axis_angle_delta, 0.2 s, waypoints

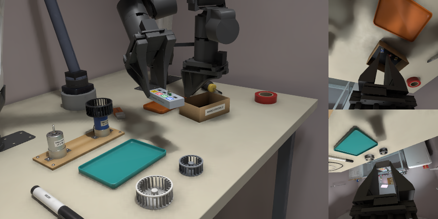R 343 -55 117, 64 -27 -72, 40 92 1, 34. L 310 117 61, -3 -2 -100, -13 99 -1, 18. Camera 772 -553 325, -59 72 -36, 78 62 -4

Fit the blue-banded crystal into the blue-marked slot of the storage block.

right rotation: 0.74 -0.61 0.29 0.1; gripper: 2.4
left position: 0.3 -0.2 -1.4; rotation: 0.42 -0.91 0.01 1.1
